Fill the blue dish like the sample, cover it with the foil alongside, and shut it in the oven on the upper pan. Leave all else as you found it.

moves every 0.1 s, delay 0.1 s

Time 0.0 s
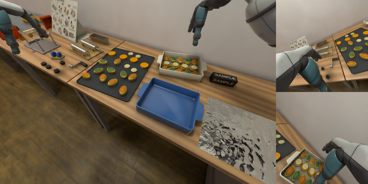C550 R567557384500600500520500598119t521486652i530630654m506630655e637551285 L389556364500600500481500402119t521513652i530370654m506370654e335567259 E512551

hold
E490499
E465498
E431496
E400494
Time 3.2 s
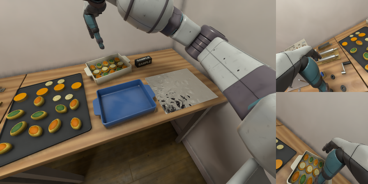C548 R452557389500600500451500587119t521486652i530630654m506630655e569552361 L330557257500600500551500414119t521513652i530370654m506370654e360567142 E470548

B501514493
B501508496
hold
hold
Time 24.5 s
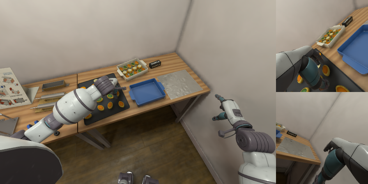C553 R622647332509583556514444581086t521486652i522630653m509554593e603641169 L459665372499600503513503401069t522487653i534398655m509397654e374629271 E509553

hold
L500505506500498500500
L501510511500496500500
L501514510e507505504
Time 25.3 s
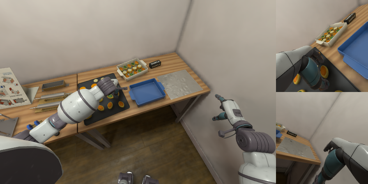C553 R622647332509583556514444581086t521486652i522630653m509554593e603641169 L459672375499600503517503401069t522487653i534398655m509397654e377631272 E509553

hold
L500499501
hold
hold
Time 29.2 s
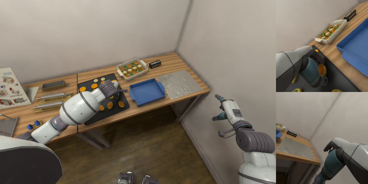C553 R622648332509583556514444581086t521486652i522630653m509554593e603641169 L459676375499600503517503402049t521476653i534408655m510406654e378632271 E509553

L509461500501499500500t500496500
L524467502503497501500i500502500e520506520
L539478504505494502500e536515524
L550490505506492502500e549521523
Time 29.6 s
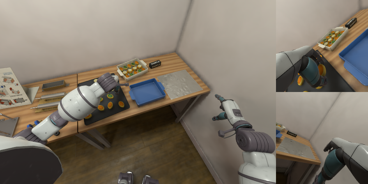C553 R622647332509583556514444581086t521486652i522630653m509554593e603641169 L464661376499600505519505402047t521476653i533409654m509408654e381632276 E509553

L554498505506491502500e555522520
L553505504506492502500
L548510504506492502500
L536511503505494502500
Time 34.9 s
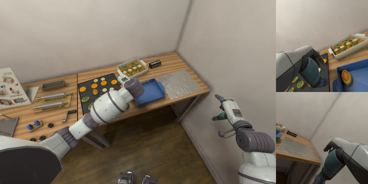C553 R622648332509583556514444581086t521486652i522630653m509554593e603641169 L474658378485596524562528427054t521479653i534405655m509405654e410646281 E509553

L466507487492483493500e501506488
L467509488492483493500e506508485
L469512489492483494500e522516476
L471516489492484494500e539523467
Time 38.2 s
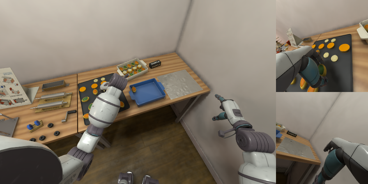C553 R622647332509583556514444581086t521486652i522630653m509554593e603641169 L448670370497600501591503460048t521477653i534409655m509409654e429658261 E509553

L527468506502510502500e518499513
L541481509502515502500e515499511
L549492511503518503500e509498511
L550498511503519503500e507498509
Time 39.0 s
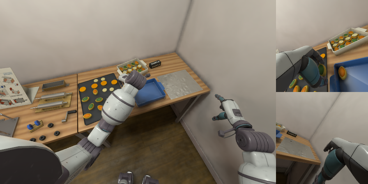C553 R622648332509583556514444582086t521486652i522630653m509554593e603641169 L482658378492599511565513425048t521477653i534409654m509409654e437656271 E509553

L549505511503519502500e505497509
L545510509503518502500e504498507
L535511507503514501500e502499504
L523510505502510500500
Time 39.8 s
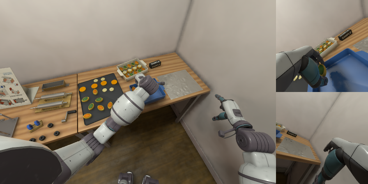C553 R622647332509583556514444581086t521486652i522630653m509554593e603641169 L506663383492598518537520409048t521477653i534409654m509409654e441655276 E509553

hold
L499509500e489497503
L498518500e481495506
L497522500e484497503
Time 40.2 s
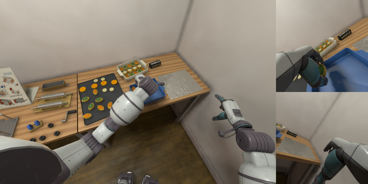C553 R621648332509583556514444581086t521486652i522630653m509554593e603641169 L506665383493598518537520409048t521477653i534409654m509409654e439654276 E509553

L499520500e493501498
L500517500e497502495
L500514500e498501496
L500509500
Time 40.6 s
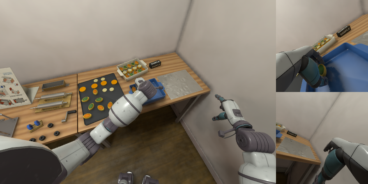C553 R621647332509583556514444581086t521486652i522630653m509554593e603641169 L505673383493598518537520409048t521477653i534409654m509409654e435654276 E509553

hold
hold
hold
Lt500496500i500501500m500502500
Lt500499500m500501500
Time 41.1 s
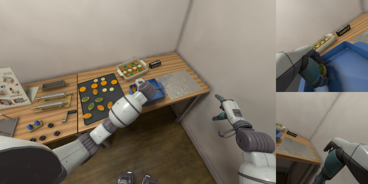C553 R622647332509583556514444581086t521486652i522630653m509554593e603641169 L505675383493598518537520409048t521477653i534409654m509409654e434654275 E509553

Lt500501500i500499500m500499500
hold
Lt500501500i500499500m500499500
Lt500501500i500499500m500499500
Lt500501500i500498500m500498500
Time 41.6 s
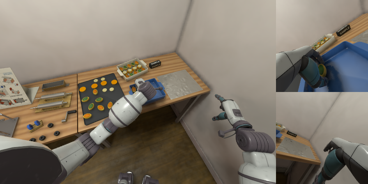C553 R622647332509583556514444581086t521486652i522630653m509554593e603641169 L505675383493598518537520409051t521479653i534408654m509407655e434654275 E509553

hold
L500498500501500501500
L500492499505500502500m500499500
L500485500509500503500i500499500
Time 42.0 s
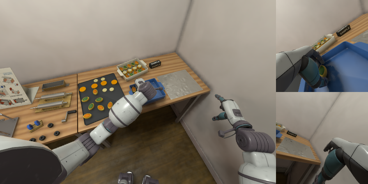C553 R622648332509583556514444581086t521486652i522630653m509554593e603641169 L505673383492597521537523410053t521479653i534406654m509406655e434654275 E509553

L499486502511500504500
L498490506512500505500
L497496508512500505500
L496498509511499505500
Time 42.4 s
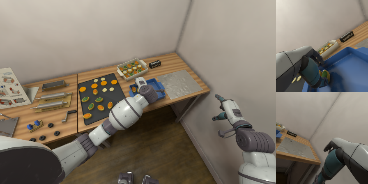C553 R622648332509583556514444581086t521486652i522630653m509554593e603641169 L504669386486593535535537414054t521480653i534405654m509405655e432654275 E509553

L496499509
L496499509502500501500e495497506
L497499508
L498498505
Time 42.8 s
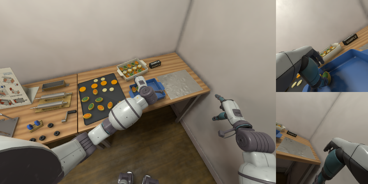C553 R621647332509583556514444581086t521486652i522630653m509554593e603641169 L502668389483589542534545417054t521480653i534405654m509405655e430653276 E509553

L499487502
L497477498
L487473489497503499500
L474479478494506499500e467497492
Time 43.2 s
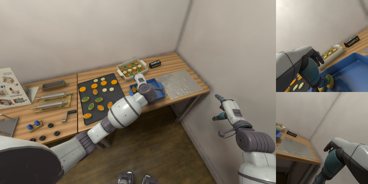C553 R621647332509583556514444581086t521486652i522630653m509554593e603641169 L501662390483589542533545417054t521480653i534405654m509405655e430653277 E509553

L463488470492507499500e453495484
L457497466491508498500e447493477
L455501465490509498500e444490473
L456502465490509498500e443487473
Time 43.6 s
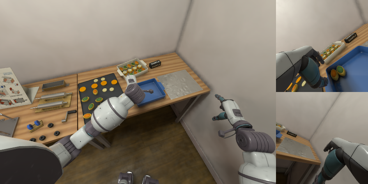C553 R622647332509583556514444581086t521486652i522630653m509554593e603641169 L487658377490594533525534409054t521480653i534405654m509405655e413651271 E509553

L456501465490508499500e443482474
L456502465489508499500e443477473
L456504466489509498500e442471472
L457508466489509498500e441466471
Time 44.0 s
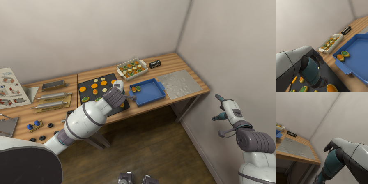C553 R622647332509582556514443581086t521486652i522630653m509554593e603641169 L469658362495598520514521403054t521480653i534405654m509405655e389644260 E509553

L459514467490508498500
L463517471490508498500
L472518478492506499500
L481514486495504499500
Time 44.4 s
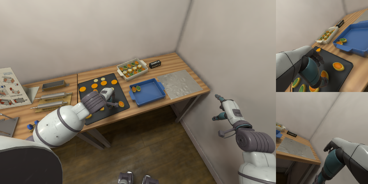C553 R622648332509583556514444581086t521486652i522630653m509554593e603641169 L453664348499600507502507400054t521480653i534405654m509405655e366629247 E509553

L491509493497502499500
hold
hold
L500500500
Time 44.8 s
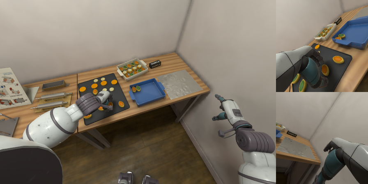C553 R622648332509583556514444581086t521486652i522630653m509554593e603641169 L449667345501600503499503400054t521480653i534405654m509405655e360623243 E509553

L500501500t500501500i500498500m500498500
L500504505t500504500i500496500m500496500
L501508510
L501512510
L501514506
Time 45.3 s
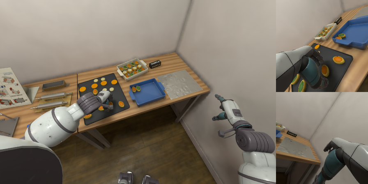C553 R622648332509583556514444581086t521486652i522630653m509554593e603641169 L450669347500600503499503400060t521482653i534402654m509402655e361624244 E509553

L500513502
L499512500
L500511500
L500511500
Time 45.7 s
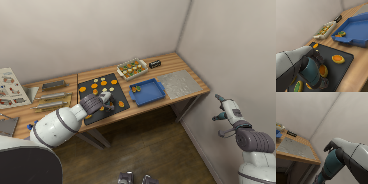C553 R622648332509583556514444581086t521486652i522630653m509554593e603641169 L450674349500600503499503400062t521483653i534401654m509401655e363626243 E509553

L500507500
L500503500
hold
hold
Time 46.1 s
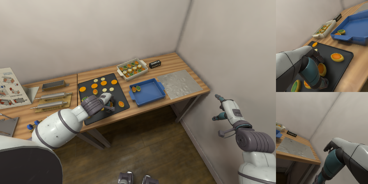C553 R622648332509583556514444581086t521486652i522630653m509554593e603641169 L450677349500600503499503400062t521483653i534401654m509401655e364627243 E509553

Lt500497500i500502500m500502500
Lt500494500i500505500m500505500
Lm500505500
Lt500495500i500505500m500505500
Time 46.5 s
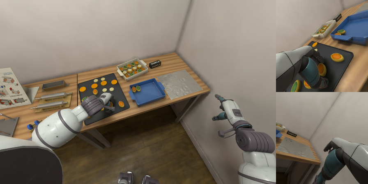C553 R622648332509583556514444581086t521486652i522630653m509554593e603641169 L450677349500600503499503400055t521480653i534404654m509404655e364627243 E509553

Lt500496500i500505500m500505500
Lt500501500m500505500
Lt500499499i499500500m500501499
Lt501495499i499500500m500501499
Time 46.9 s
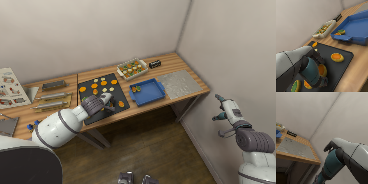C553 R622648332509583556514444581086t521486652i522630653m509554593e603641169 L450677349500600503499503400050t521479654i534409654m509409655e364627243 E509553

L500498500
L500487500t500495500i500502500e495495506
L501474500m500502500e494492511
L504464502
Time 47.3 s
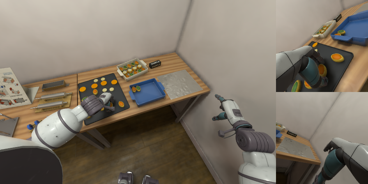C553 R622647332509583556514444581086t521486652i522630653m509554593e603641169 L450675349501600503499503400049t522477653i533408655m509408654e363626243 E509553

L510459506501499501500t500495500m500503500
L524468514501496501500
L538481522502493501500
L548492527503492501500
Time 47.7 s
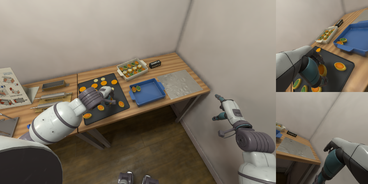C553 R622647332509583556514444581086t521486652i522630653m509554593e603641169 L454660352500600505502505400048t521477653i533408655m509408655e366628252 E509553

L550497528503492501500
L551499528504492501500e560527536
L550500528504492501500
L550500528504492501500
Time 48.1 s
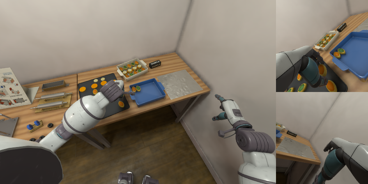C553 R621648332509583555514444582086t521486652i522630653m509554593e602641169 L474658363498600509514509401048t521477654i533408655m509408655e391643267 E509553

L550501528504492500500
L550500528504492500500e558509529
L550501528504492501500e556504528
L547505527504492501500e554501524
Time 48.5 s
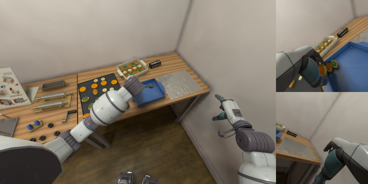C553 R621647332510583555514444581086t521486652i522630653m509554593e602641169 L495658375496599513525514404048t521477654i533408655m509408655e416649279 E509553

L544508525504492500500e550500518
L534511519503494500500e538500512
L523510513503496500500e525500507
L511507506502498500500
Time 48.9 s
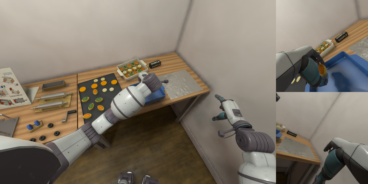C553 R621648332509583555514444582086t521486652i522630653m509554593e602641169 L513661386493598517535518408048t521477654i533408655m509408655e437649288 E509553

hold
hold
hold
L499510500
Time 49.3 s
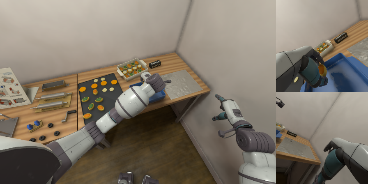C553 R622647332509583556514444581086t521486652i522630653m509554593e603641169 L516663387492598518537520409048t521477654i533408655m509408655e440649289 E509553

L499518501
L499522500t499496499i500503500
L499519500
L499518500
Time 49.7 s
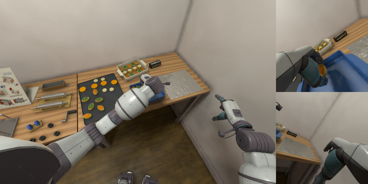C553 R621647332509583556514444581086t521486652i522630653m509554593e603641169 L515669388493598518537520409048t521477653i534408655m509408655e439650287 E509553

L500514500
L501508500
Le498499501
L500500500
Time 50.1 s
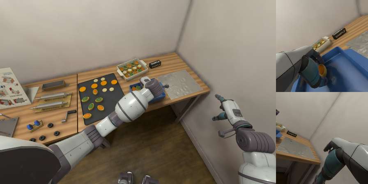C553 R622647332509583556514444581086t521486652i522630653m509554593e603641169 L515675388492598518537520409048t520477653i534409655m509409655e439651285 E509553

hold
Lt500496500i500501500
Lt500499500m500501500
L500500500t500501500i500499500m500499500
